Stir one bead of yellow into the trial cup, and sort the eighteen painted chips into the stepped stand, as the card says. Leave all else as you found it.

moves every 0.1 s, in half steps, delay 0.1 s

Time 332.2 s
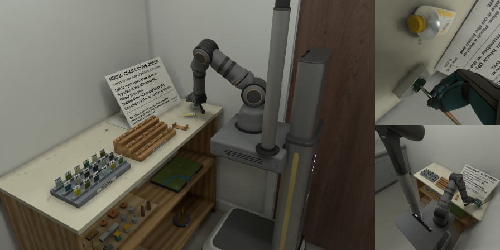C528 R509673652543531585410514541005t513530605i518546606m504548605e519584564

R493498512
R486498508
R485498498
R487498491
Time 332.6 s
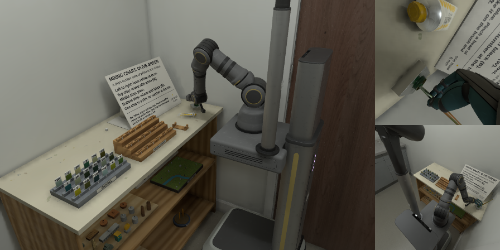C528 R508672653543531585410514541005t513530605i518546606m504548605e519584564

R498500486
R507500488
R515500493
R518500503
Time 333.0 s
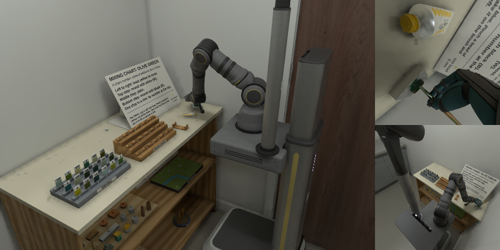C528 R508672651543531585410514541005t513530605i518546606m504548605e519584563

R512500511
R505500515
R491500513
R486500508
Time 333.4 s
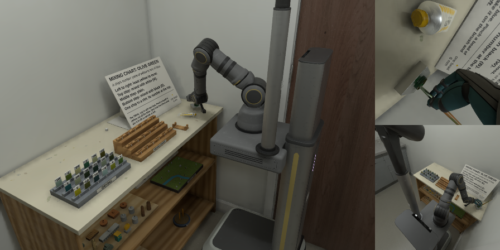C528 R509672653543531585410514541005t513530605i518546606m504548605e519584564

R483498499
R489500491
R498500486
R509500487
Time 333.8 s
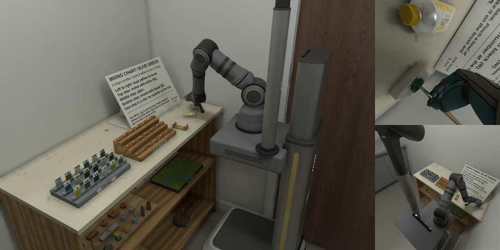C528 R507672653543531585410514541005t513530605i518546606m504548605e518584563

R515500493
R518500503
R512500511
R503500516
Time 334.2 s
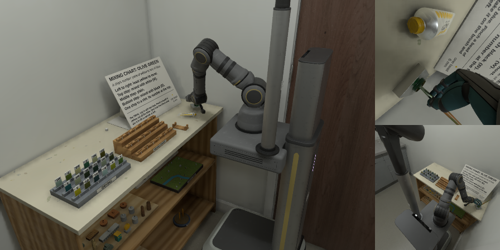C528 R509672652543531585410514541005t513530605i518546606m504548605e519584563

R491500513
R484498509
R483498499
R489498491
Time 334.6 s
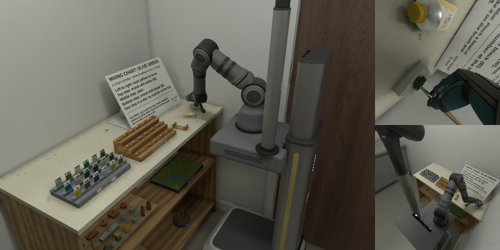C528 R508672653543530585410514541005t513530605i518546606m504548605e518584564

R498500486
R509500487
R515500495
R518500503e510494512
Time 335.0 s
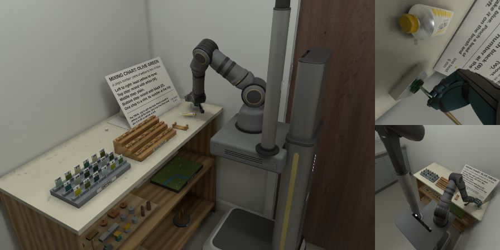C528 R508672651543531585410514541005t513530605i518546606m504548605e518584563

R512500511e508496514
R503500516e504500513
R491500513
R485500507
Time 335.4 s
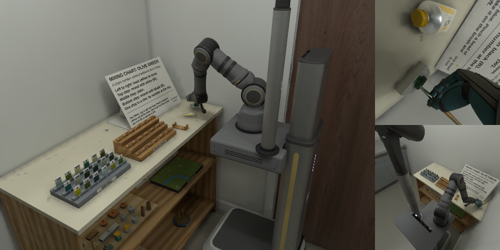C528 R509672653543530585410514541005t513530605i518546606m504548605e519584565

R485500498
R489500491
R498500486
R507498488t500509497
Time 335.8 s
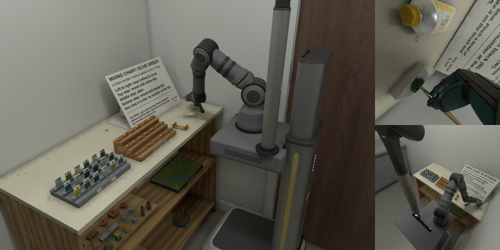C528 R507672653543531585410514541005t513530605i518546606m504548605e519584564

R515500493
R518500503
R512500511
R503500516
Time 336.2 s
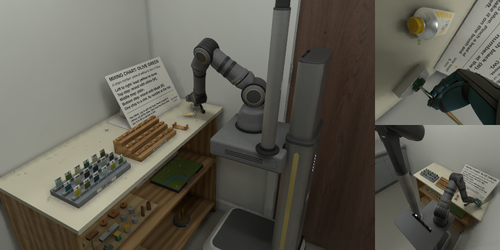C528 R509672652543530585410514541004t512531605i518546606m504548605e519583564

R492500515
R486500508
R485498498
R488498489
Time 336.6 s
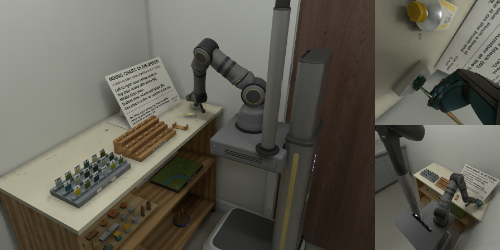C528 R508672653543531585410514541004t512531605i518546606m504549605e519584564

R498498486
R507500488
R515500495
R516500504
